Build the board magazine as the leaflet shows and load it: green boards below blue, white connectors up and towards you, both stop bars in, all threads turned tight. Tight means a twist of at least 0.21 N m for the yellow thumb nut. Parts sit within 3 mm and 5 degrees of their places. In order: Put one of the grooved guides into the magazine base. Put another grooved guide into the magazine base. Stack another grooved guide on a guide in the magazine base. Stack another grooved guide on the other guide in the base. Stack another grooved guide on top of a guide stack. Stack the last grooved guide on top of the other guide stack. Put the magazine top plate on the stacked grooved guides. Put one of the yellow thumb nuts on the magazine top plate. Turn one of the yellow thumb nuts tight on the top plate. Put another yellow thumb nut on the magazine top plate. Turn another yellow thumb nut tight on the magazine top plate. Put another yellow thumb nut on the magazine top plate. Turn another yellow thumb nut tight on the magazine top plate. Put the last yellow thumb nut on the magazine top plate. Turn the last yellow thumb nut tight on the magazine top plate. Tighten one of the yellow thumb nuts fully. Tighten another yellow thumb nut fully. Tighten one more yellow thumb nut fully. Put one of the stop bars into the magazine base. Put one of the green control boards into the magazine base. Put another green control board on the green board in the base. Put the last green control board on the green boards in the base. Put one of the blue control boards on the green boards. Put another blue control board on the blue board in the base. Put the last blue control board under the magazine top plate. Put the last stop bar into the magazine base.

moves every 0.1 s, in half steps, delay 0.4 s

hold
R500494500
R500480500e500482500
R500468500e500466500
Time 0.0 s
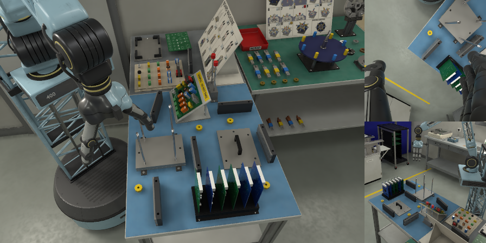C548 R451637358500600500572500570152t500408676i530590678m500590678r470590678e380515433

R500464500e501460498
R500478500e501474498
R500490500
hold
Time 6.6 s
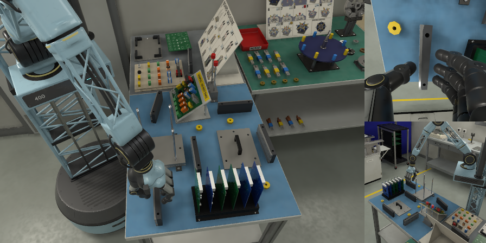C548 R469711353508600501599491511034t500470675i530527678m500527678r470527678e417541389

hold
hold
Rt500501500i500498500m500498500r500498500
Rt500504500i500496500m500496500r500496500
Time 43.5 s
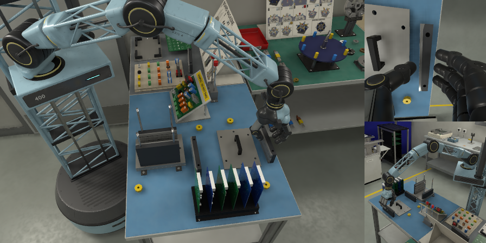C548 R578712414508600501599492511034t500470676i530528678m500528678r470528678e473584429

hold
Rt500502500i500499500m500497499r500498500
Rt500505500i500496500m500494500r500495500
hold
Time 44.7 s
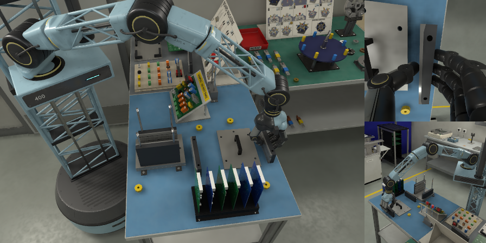C548 R578719414508600501599492511020t500477676i530521678m500520679r470520678e475590429

Rt500527488i500488495m500485495r500486495
R500494500t500525489
R500470500
R494438501
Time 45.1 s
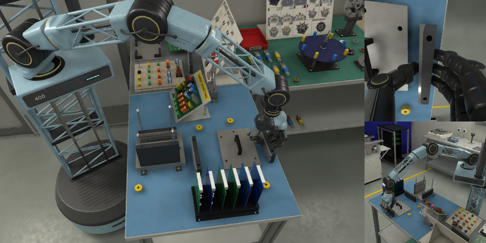C548 R578719414508600501599492511019t500477676i530520678m500519678r470519678e475590429

R473410503
R448398505
R428398505e440382492
R417404507
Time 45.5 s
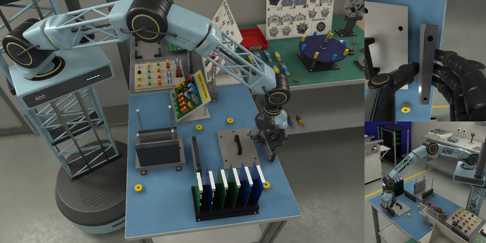C548 R578716414508600501599492511017t500479675i530519678m500519678r470519678e474589429

R408408509
R405408509
R400410510500496503500
R395412507500490503500
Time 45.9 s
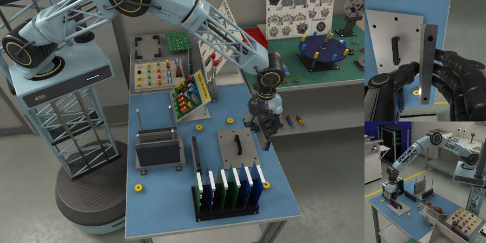C548 R567697416509600501599491511017t500479675i530519678m500519678r470519678e466569429

R389418505500470503500
R383422506500444503500
R379432505500426503500
R374442504500422503500
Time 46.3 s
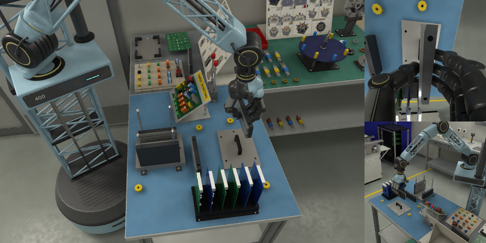C548 R548679418509600501599491513017t500479675i530519678m500519678r470519678e449546429

R371454506500420503500
R368464507500420503500
R365478507500420503500
R362490508500422503500
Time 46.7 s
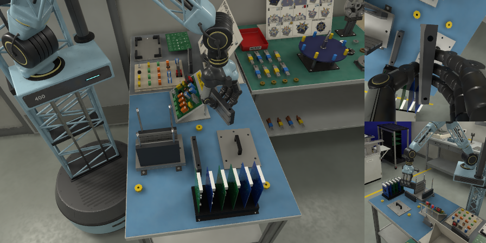C548 R524664419508600504586491550017t500479675i530519678m500519678r470519678e428528427

R362502508500422503500
R365508510500424503500
R385512510502434504500
R411512508502448504500
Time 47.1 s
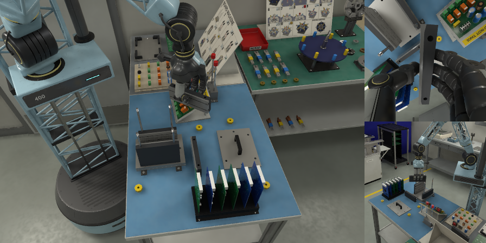C548 R497658421505600507547492588017t500479675i530519678m500519678r470519678e407516425

R448508505500468503500
R477502501500486503500
Rt500523490m500485495r500487496
hold
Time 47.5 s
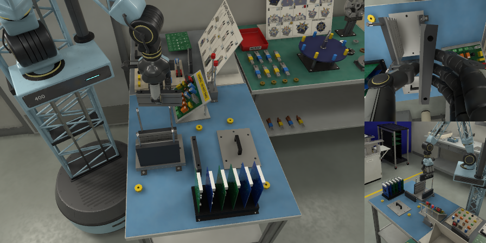C548 R471660423501600508500492600017t500479675i530519678m500519678r470519678e390510428

hold
R500502500
R499506502498498499500
R499510502
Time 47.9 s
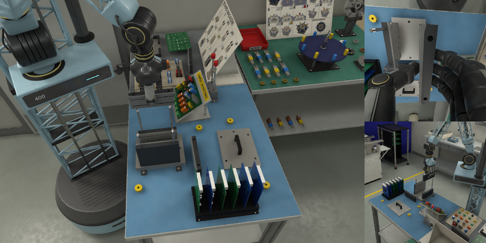C548 R467660423499600508490492599017t500479675i530519677m500519678r470519678e387509429

R499510502
R500510500
R500510500
R499510502
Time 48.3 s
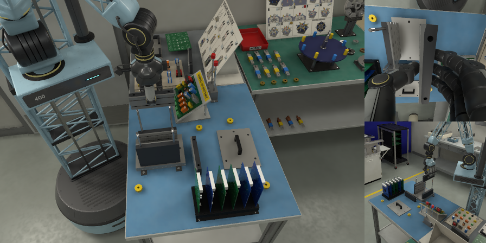C548 R467661423499600508489492599017t500479675i530519677m500519678r470519678e388509428

R499510502
hold
R501502498
hold
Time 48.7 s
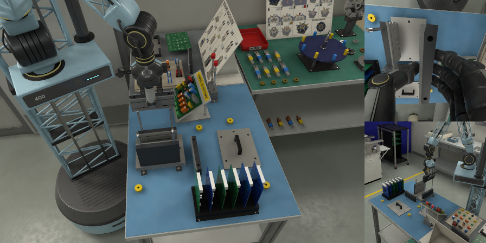C548 R467664423499600508489492599017t500479675i530519677m500519678r470519678e389510427

hold
R500514500
R500530500
R500552500
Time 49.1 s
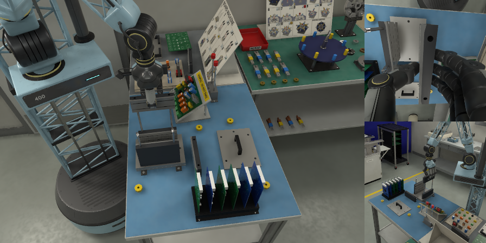C548 R467665423499600508489492599017t500479675i530519677m500519678r470519678e390510426

R500564500i500488496m500484494
R498576499
R500580500
R500580500
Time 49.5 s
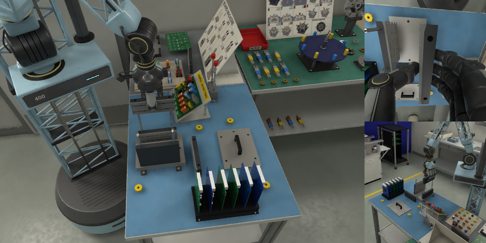C548 R467670423499600508489492599017t500479675i530519677m500519678r470519678e392511424

R500574500
R500556500
R500536500
R498524499
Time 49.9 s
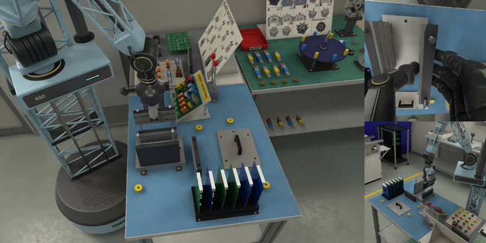C548 R467686423499600508489492599017t500479675i530519678m500519678r470519678e403518416

R498518499
R500512500
hold
hold
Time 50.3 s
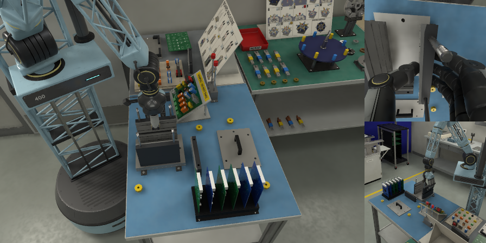C548 R467697423499600508489492599017t500479675i530519678m500519678r470519678e414524412

Rt500512496i500494498m500492497r500493498
Rt500501500i500499500m500499500r500499500
Rt500499500i500501500m500501500r500501500
R498502499
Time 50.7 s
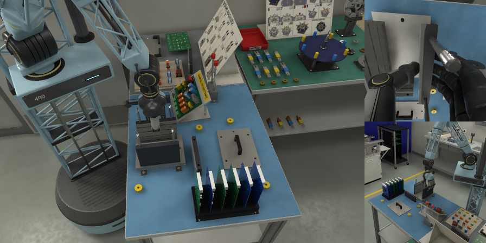C548 R467699423499600507489493599017t500479675i530519678m500519678r470519678e416526412

Rt500500499i500501500m500501500r500501500
Rt500499500i500501500r500501500
R500500500t500495500i500505500m500505500r500505500
Rt500492500i500508499m500508499r500508499
Rt500494500i500505500m500506500r500506500
Rt500497500m500503500r500503500
hold
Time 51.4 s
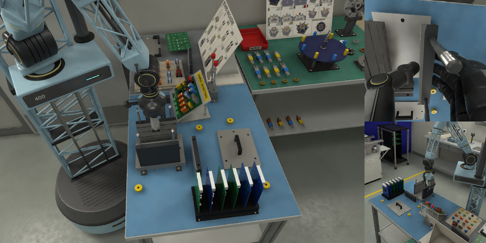C548 R466699423499600507489493599022t500476676i530522678m500522678r470522679e416526412

hold
R500484500
R500458500
R498422499e439456528
R498392499e417442542
R501376506500496500500e407442549
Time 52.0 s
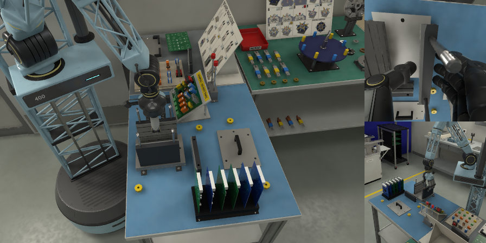C548 R467699423499600507489493599034t500470676i530528678m500528678r470528678e416526412

R507376515499490502500
R515402545500476503500
R529444587502456501500
R536484619503440502500
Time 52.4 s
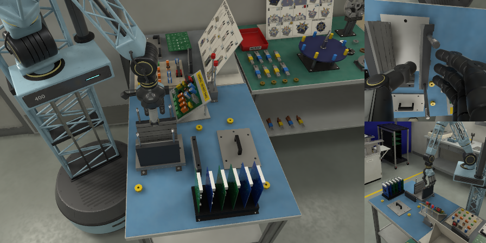C548 R467685423500600507489493599034t500470676i530528678m500528678r470528678e405518417

R539504628502434501500
R536512629502434501500
R535516630502436501500
R536522629502436501500
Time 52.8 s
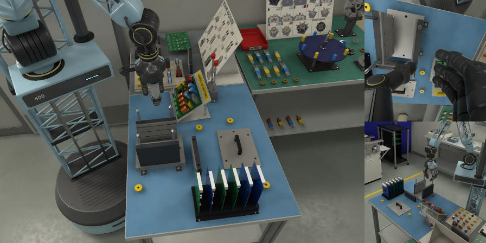C548 R469665432498600506472493596034t500470676i530528678m500528678r470528678e393510427

R535526627503436500500
R535526627503436500500
R532524628503438500500
R534528629502438501500
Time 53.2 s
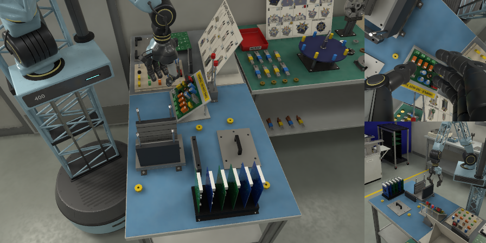C548 R477666459494600505432492573034t500470676i530528678m500528678r470528678e405515428

R535530627502436501500e594556544
R533530626501448498500e588556555
R530530627501468498500e577554564
R530530627
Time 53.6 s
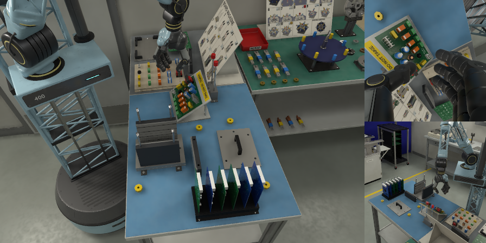C548 R484672485492600502407491536034t500470676i530528678m500528678r470528678e424524430

R533532626501496498500
R533532626
R532532625
R530532624
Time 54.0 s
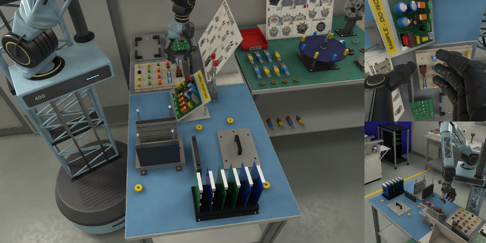C548 R491678511490600499400490500034t500470676i530528678m500528678r470528678e443536441

R529534621
R524530608
R519522584
R511512550
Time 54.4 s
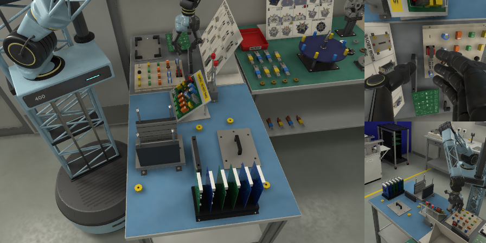C548 R498685537490599499401490498034t500470676i530528678m500528678r470528678e456548458

R505504521
hold
hold
R499528502
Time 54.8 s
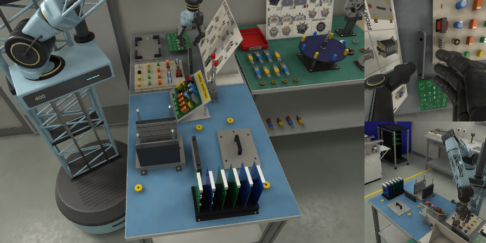C548 R503691559490599499401490498034t500470676i530528678m500528678r470528678e464560474

R498562503501502498500
R498588503
R499592502
R497582500
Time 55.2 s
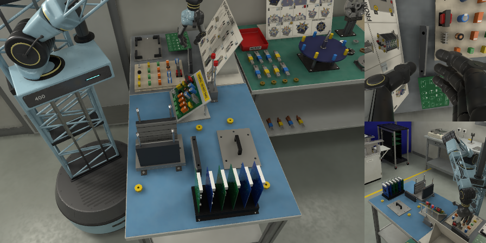C548 R504692562491600499400491499034t500470676i530528678m500528678r470528678e464561476

R497566500
R500536500
hold
R501500498
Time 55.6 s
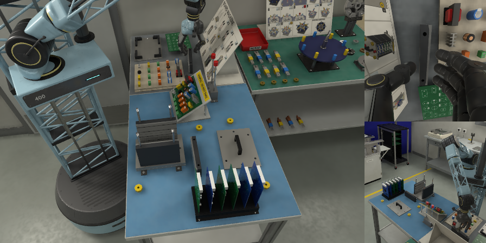C548 R504707563491600500400491499034t500470676i530528678m500528678r470528678e468569480

hold
Rt500501500i500498500m500498500r500498500
Rt500505500i500495500m500495500r500494500
R498498499
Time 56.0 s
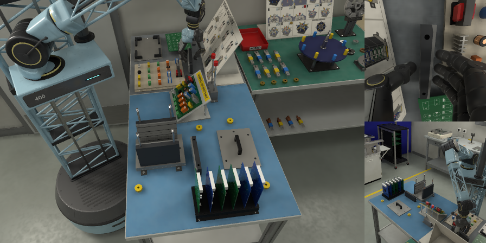C548 R504716563491600500400491499034t500470676i530528678m500528678r470528678e470574482

Rt500505500i500495500m500495500r500494500
Rt500505500i500495500m500495500r500494500
Rt500504500i500495500m500495500r500499500
Rt500504500i500495500m500495500
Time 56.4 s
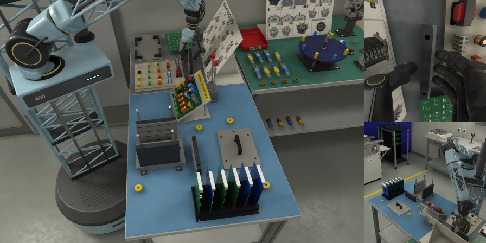C548 R504716563491600500400491499031t500471676i530526678m500526678r470526678e470574482

Rt500503499i500498499m500498499r500496499
Rt500513495i500494497m500494497r500491497
Rt500521491i500489496m500489496r500487496
R500494500t500524489i500488495m500488495r500487495
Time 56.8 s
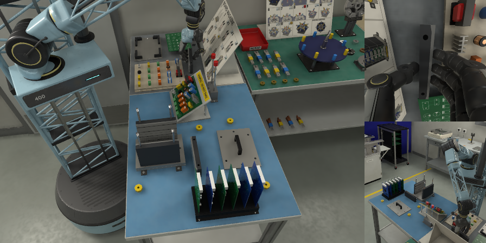C548 R503716563491600500400491499020t500477676i530520678m500520678r470521679e470574482

R500470500i500488496m500487496
R499438494r500487496
R495410472r500487495
R491396447500502500500
R486400419500520500500
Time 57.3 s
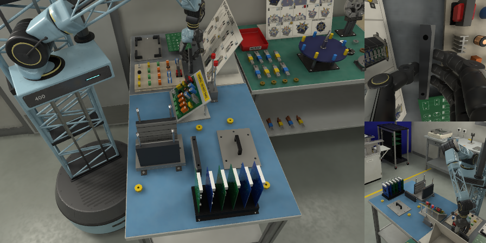C548 R504716563491600500400491499017t500478675i530519678m500519678r470519678e470574482

R480410400499540502500
R478422386499554502500
R477428383500558503500
R476436378500560503500
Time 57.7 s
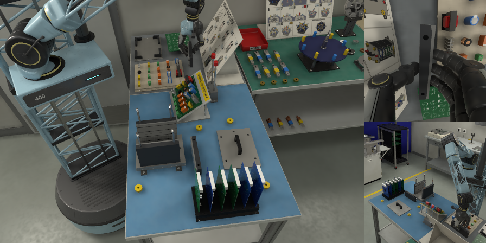C548 R503701558492600500400492500017t500479675i530519678m500519678r470519678e465563475

R474440377499560502500
R473442376499558502500
R473446376500558503500
R472450373500558503500
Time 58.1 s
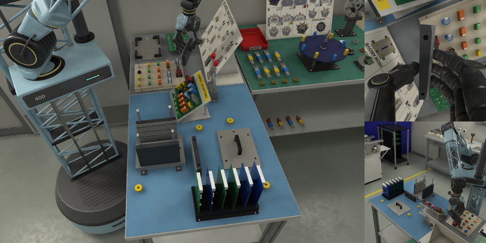C548 R499684536493600503406492532017t500479675i530519678m500519678r470519678e452543459

R474452371499558502500
R472454373499558502500
R474458371499558502500
R475464369500558503500
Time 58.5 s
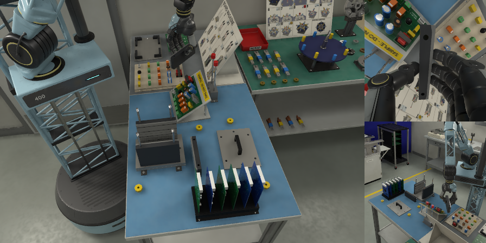C548 R494672511495600507427492568017t500479675i530519678m500519678r470519678e434528446

R475466369500556503500
R472470370499540502500
R472472370499520502500e439476493
R473478368499508502500e449484489
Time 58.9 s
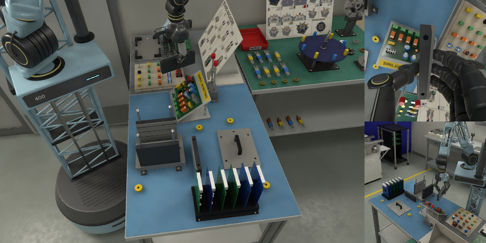C548 R488663485498600509461491592017t500479675i530519678m500519678r470519678e414516439

R474480367
R473486366
R473488366
R474494367
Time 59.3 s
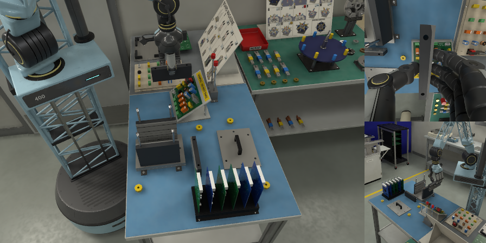C548 R482657458499600510489490599017t500479675i530519678m500519678r470519678e399510436

R476500368
R473506368
R476512375
R480514400
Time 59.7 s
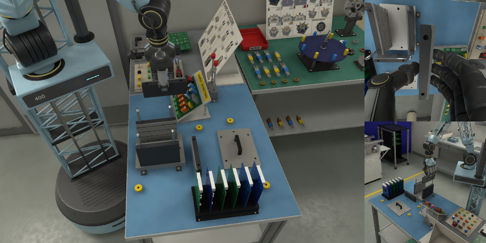C548 R477654431499599510490490599017t500479675i530519678m500519678r470519678e391509432

R486512429
R494506464
R496500488
hold
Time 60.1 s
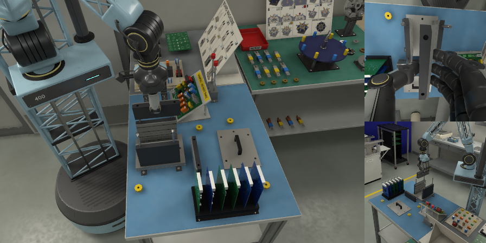C548 R471655404499600510490490599017t500479675i530519678m500519678r470519678e388511423

hold
hold
hold
R500502500
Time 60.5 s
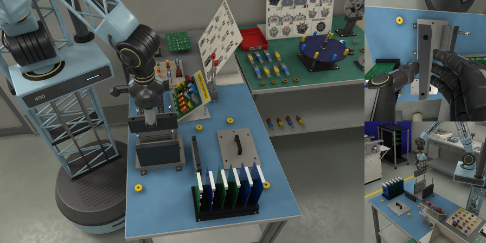C548 R469657394499600510490490599017t500479675i530519678m500519678r470519678e388512418

R499506502498500499500
R500510503
R500510503498498499500
R500510500
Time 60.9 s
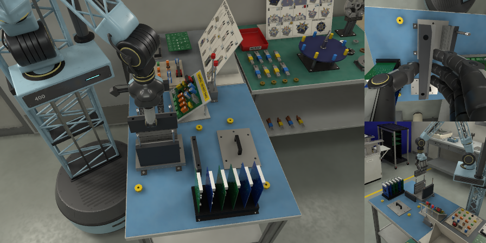C548 R469657395499600509490491599017t500479675i530519678m500519678r470519678e388512418

R498510499
R500510500
R500510500
R500508500
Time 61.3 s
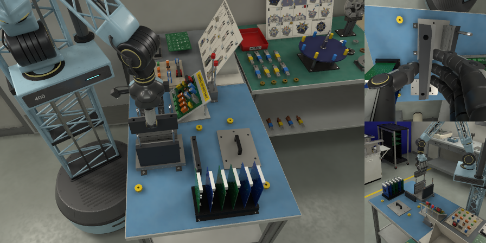C548 R470659395500600508489492599017t500479675i530519678m500519678r470519678e389512418

hold
hold
hold
R500516500
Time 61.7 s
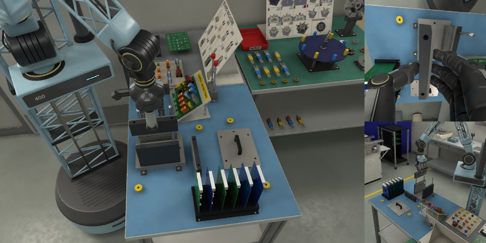C548 R469662395500600508489492599017t500479675i530519678m500519678r470519678e390513417

R500534500
R500556500
R500566500
R500560500498500499500
R500544500
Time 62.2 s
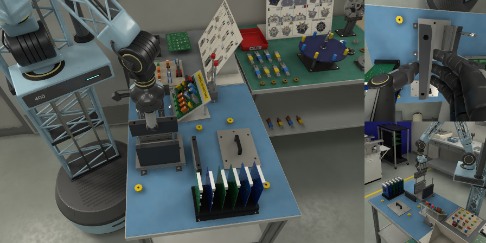C548 R469663395500600508489492599017t500479675i530519678m500519678r470519678e391514416

R500528500
R500522500
R500512500
hold
